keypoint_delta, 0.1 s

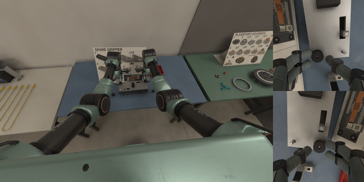R 75 625 517, 0 100 0, -29 0 96, 26, tips 0 -22 146, 12 21 147, -12 21 146. L -135 625 495, 0 100 0, -5 0 -100, 26, tips 0 22 145, 12 -21 146, -12 -21 146. Base. Camera 1530, 0 84 54, 100 0 0

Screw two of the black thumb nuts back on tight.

R501500501516501514484501484t500500500i500500500m500500500 L500500500526501500476501499t500499500i500500500m500501500 B500500500
